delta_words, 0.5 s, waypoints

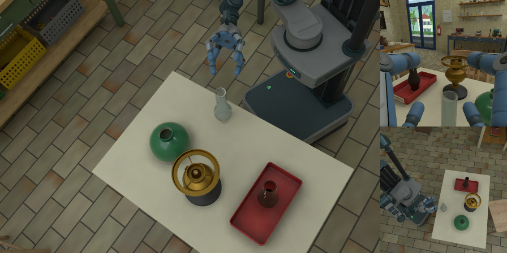R -40 1043 708, -13 0 -99, -70 71 10, 96, tips 0 -58 157, 58 0 157, 0 58 157, -58 0 157. Camera 2143, -14 90 41, 99 15 0

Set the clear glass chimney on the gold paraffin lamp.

R left 9 down 94 away 17 tipaway 0 open 1t500499500i501500500m500500500r500500500
